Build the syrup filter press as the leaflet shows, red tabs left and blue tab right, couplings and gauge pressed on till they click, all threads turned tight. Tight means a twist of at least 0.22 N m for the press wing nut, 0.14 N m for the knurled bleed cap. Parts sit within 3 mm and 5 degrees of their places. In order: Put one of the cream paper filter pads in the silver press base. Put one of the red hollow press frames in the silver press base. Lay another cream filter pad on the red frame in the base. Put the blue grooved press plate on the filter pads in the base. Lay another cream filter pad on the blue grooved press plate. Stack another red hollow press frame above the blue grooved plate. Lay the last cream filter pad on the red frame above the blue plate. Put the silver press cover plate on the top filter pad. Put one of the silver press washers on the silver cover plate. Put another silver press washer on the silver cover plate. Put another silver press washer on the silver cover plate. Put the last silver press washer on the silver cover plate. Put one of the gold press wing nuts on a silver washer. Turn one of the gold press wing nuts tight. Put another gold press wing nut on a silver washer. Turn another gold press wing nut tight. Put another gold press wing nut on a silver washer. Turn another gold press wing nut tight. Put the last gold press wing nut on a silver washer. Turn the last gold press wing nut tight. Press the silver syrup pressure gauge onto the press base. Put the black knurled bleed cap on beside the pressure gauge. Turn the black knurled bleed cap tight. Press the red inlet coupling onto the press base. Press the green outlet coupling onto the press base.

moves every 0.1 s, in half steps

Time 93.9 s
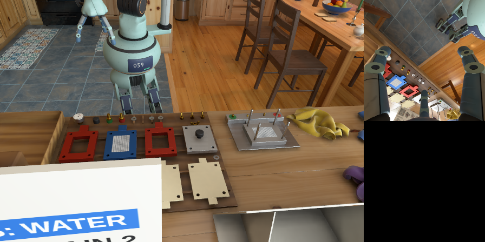C539 R419602511499600500590501543142t500418647i571541647m429541647e445499583

hold
B503500500
B512501498
B524501497
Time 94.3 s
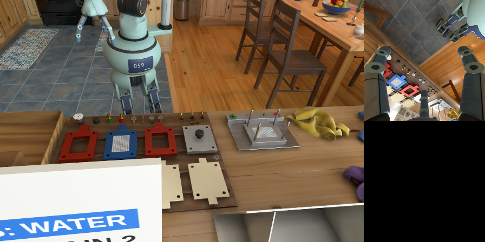C539 R419602509500600500590501543142t500418647i571541647m429541647e446499581

B536501496
B545502494
B553502493
B559502492
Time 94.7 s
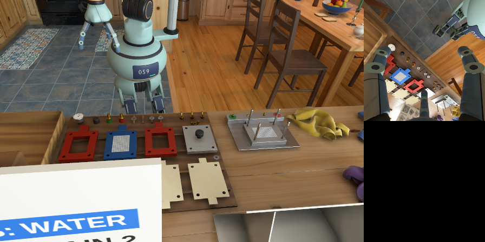C539 R428602490499600500591501541142t500418647i571541647m429541647e455499564

B563502492
B565502492
B563502492
B560503492
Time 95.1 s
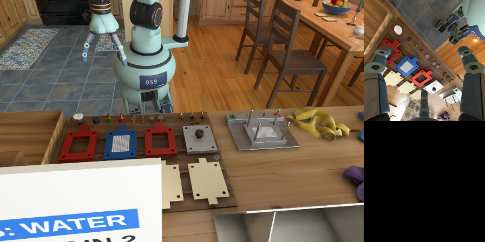C539 R439602465499600500592501539142t500418647i571541647m429541647e467499539

B554502493
B548502494
B540502495
B530501496
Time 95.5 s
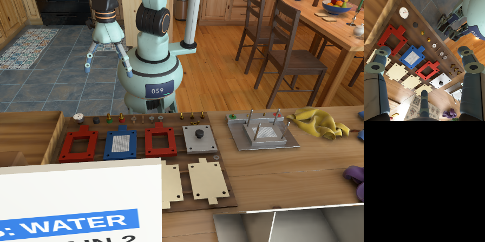C539 R446602447499600500593501537142t500418647i571541647m429541647e476499519

B517500498
hold
hold
hold
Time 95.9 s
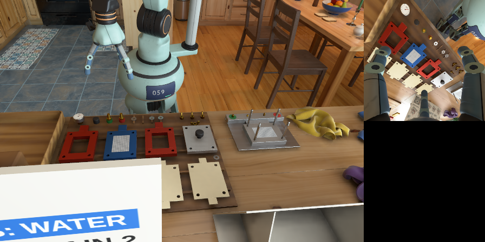C539 R446602446499600500593501537142t500418647i571541647m429541647e478499515

hold
hold
hold
hold
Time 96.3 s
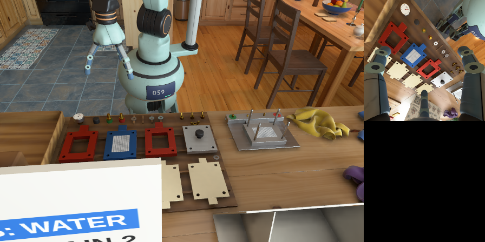C539 R446602445499600500593501537142t500418647i571541647m429541647e478499516

hold
Rt500498499i502501499m498501499
Rt500490495i509505495m491505495
Rt500481488i517510489m483510489
Rt500477483i521512484m479512484
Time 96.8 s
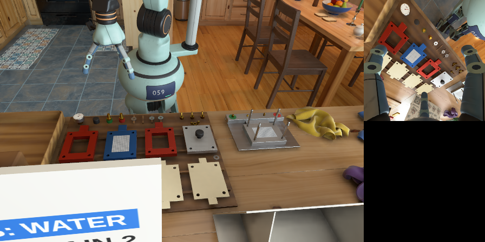C539 R446602445499600500593501537142t500408642i579545643m421545643e478499516

Rt500482485i517510486m483510486
hold
hold
hold
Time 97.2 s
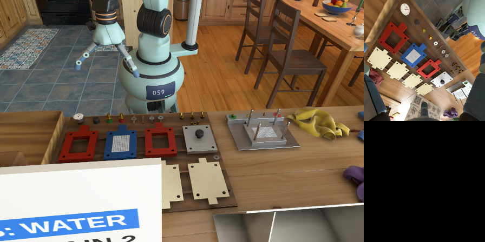C539 R446602445499600500593501537142t500391627i595555629m405555629e478499516

R504500501t500501501i499500501m501500501
R525504503500504500500t500512510i489494508m511493508
R550510506500508500500
R580516508500512500500t500511509i490494507m510494507
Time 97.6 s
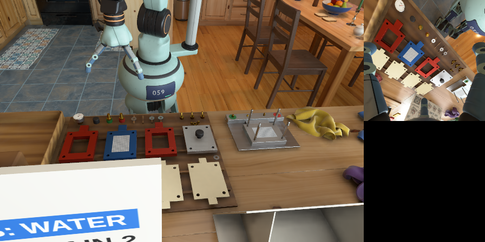C539 R454604446499600500594501533142t500401636i586550636m414549636e479498517

R605522511500518500500t500513509i492495506m509495507
R617524512501520498500t500512508i488493509m511494508
R621524513500520497500t500512507i489494508m511494508
R618522513500520497500t500510504i489494506m511494506
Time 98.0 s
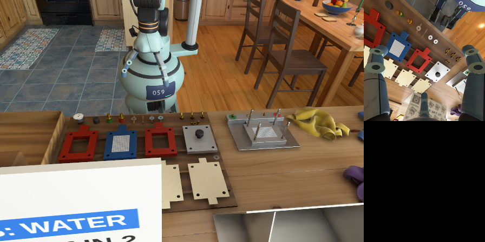C539 R479609449498600500598502519142t500415645i575543644m425543644e480498521

R621524513500520497500t500501500i495497502m504498502
R621524513500518497500t500512503i480488506m519489506
R621524513501520498500t500498500i498498501m503499501
R621524513502520497500t500500501
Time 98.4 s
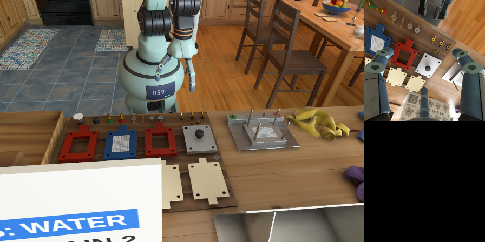C539 R506614452498600500600502504135t500421647i564536649m436537649e481498517

R622526511501520496500t500499500i503502499m498501499
R621526513500520497500t500502500i503502499m497501499
R621524513500520497500m498501499
R621524513500520497500i502501499
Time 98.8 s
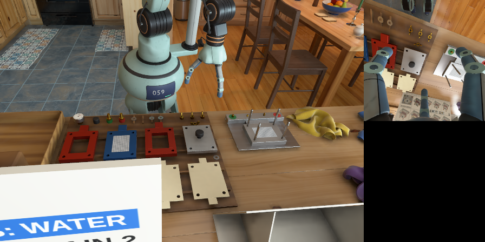C539 R532619454498600500599502489141t500422647i568539647m432539647e489501508

R619524512501518496500
R622526511501518496500
R621526510501520498500
R622524511501520498500
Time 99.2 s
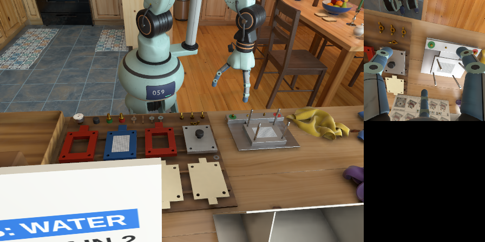C539 R559625457498600500597502475142t500421647i568539647m432540647e503507500

R621524513500520497500
R609522512500518497500
R593520508500514497500
R570516506500510497500
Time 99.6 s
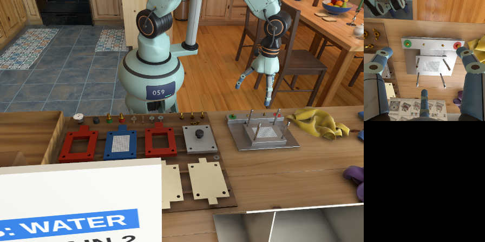C539 R581629459499600500593501463142t500422647i568539647m432540647e519516496

R546510504500508497500
R523504502
hold
R500500500501500498500
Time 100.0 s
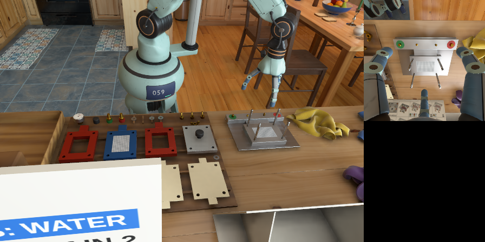C539 R585630460500600500592500461142t500422647i568539647m432540647e523519495

hold
hold
R488502482500512500500
R474504461500528500500
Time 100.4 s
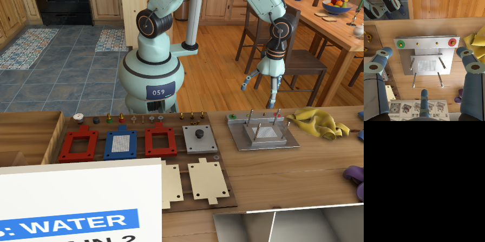C539 R583630457500600500589500455142t500422647i568539647m432540647e522519495

R458508438500544500500
R447510420500556500500
R439512407500564500500
R437512406499566502500
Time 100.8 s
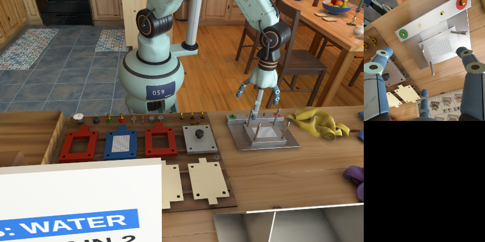C539 R571633439500600501562500421142t500422647i568539647m432540647e518520488

R434514403499570502500
R436514405499570502500
R434516406499566502500
R436520405500566500500
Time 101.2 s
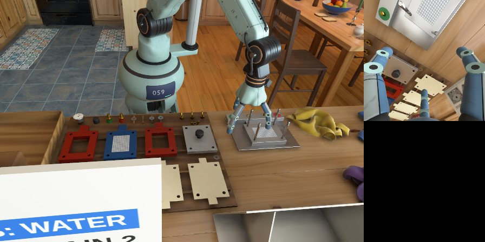C539 R557636419500600501514501401142t500421647i568539647m432540647e514525478

R438528409498566499500
R438536409497566500500
R441540411499562502500
R439542410499564502500
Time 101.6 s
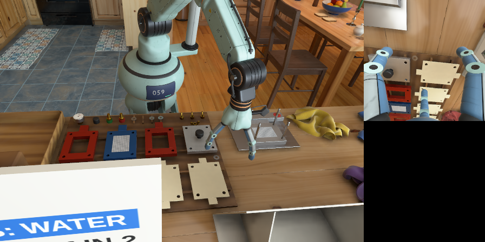C539 R543644398500600501465501406142t500421647i568539647m432540647e510534465

R441542414499562502500
R445540416497560500500
R450536425497554500500
R457530437500544500500
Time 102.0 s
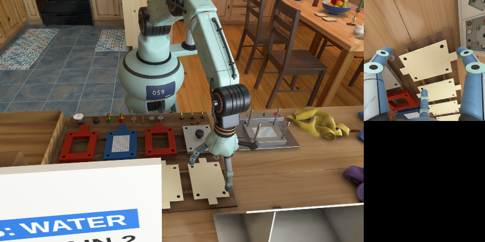C539 R531652381500600501428500430142t500421647i568539647m432540647e505548454

R471520455500530500500
R479514470497522500500
R490506486
R498502496
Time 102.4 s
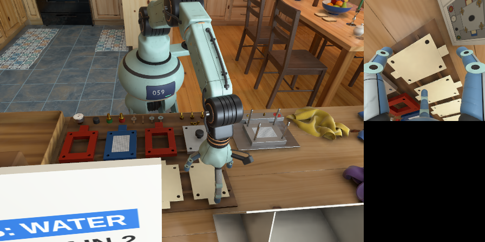C539 R528655376500600500420500440142t500421647i568539647m432540647e503554450

R501500498500500500500
hold
hold
R498516499
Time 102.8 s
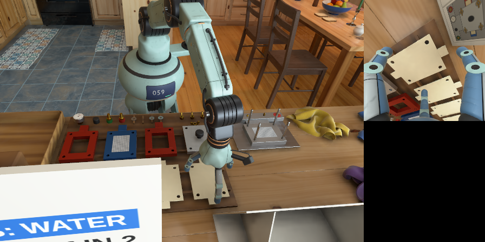C539 R528655375500600500420500440142t500421647i568539647m432540647e503555450

R498532499
R498538499
R497536500
R499530502
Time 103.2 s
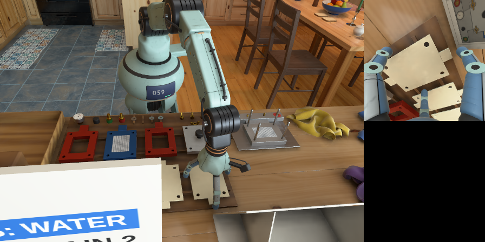C539 R527663375500600500420500440142t500421647i568539647m432540647e503559448

R500526500
R500514500
R500504500
hold
hold
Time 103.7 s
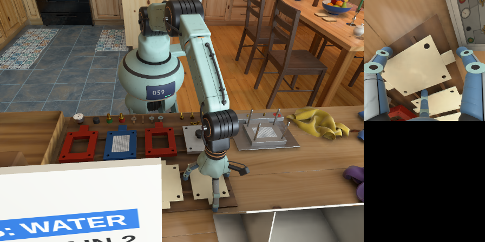C539 R527665375500600500420500440142t500421647i568539647m432540647e504561448

R500500500500502500500t500505500i491495500m509495500
hold
Rt500504500i496498500m503498500
Rt500502500i498499500m502499500
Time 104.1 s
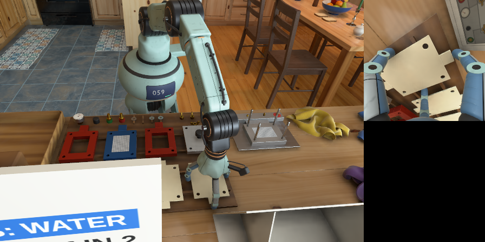C539 R527665375500600500419500441127t500426647i561535647m439535647e504561448

Rt500502500
Rt500503500
Rt500501500m501499500
Rt500503501i496498501m504497501
hold
Rt500504501i495497501m505496501
hold
Rt500504500
hold
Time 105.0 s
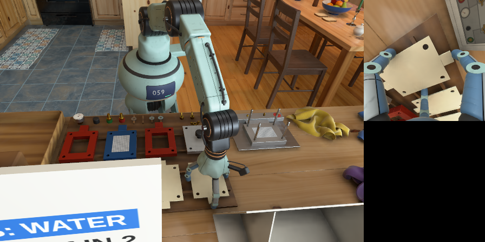C539 R527665375500600500419500441124t500428647i559534647m440535647e504561448

R500488500
R500464500
R500436500
R500412500
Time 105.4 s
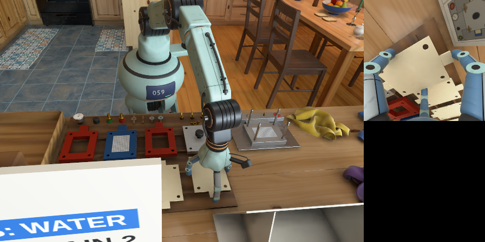C539 R527655375500600500419500441124t500428647i559534647m440535647e503556449

R500396500
R500390500500498500500
R510406510500492500500
R526432526502482501500
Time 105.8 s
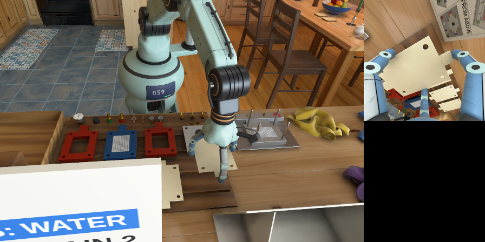C539 R529634377500600499422500438124t500428647i559534647m440535647e502545455

R541462539502474501500
R552488547500466500500
R556502552500462500500
R559506555502462501500
